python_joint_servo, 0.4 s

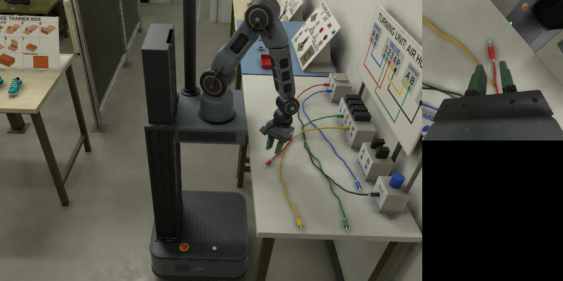R joints 23 21 141 -37 26 139, 288 -152 918, -16 -22 -96, -80 61 0, 28. Torso joints 568. Base. Camera 38 -1249 1843, 0 77 -63, 100 2 3
arm.servo_j([0.406, 0.374, 2.469, -0.653, 0.449, 2.429])
arm.gripper.move(0.028)
torso.move(0.568)
base.move(0.000, 0.000, 0.000)

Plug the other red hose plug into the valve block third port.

arm.servo_j([0.428, 0.427, 2.465, -0.742, 0.415, 2.500])
